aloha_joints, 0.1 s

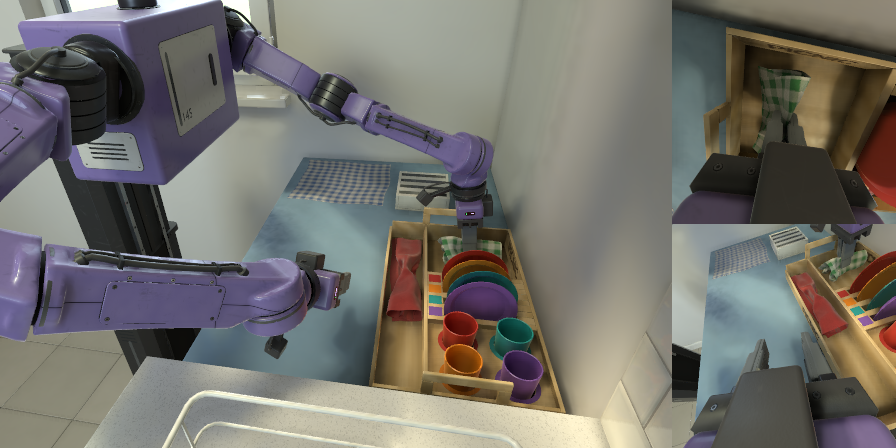R joints 71 84 76 119 -27 -40 -82, 394 -189 957, 15 83 -53, 98 -18 0, 48. L joints 61 2 119 41 -107 -91 61, 651 66 869, 16 0 -99, -1 -100 0, 10. Torso joints 843. Base. Camera 512 -716 1405, -16 83 -54, 98 18 -2
[1.060, 0.033, 2.069, 0.716, -1.867, -1.594, 1.069, 0.11, 1.234, 1.466, 1.321, 2.085, -0.476, -0.690, -1.437, 0.51, 0.843, 0.000, 0.000, 0.000]

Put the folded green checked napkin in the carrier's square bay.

[1.081, 0.019, 2.067, 0.725, -1.846, -1.631, 1.102, 0.09, 1.234, 1.466, 1.321, 2.084, -0.475, -0.690, -1.438, 0.51, 0.843, 0.000, 0.000, 0.000]
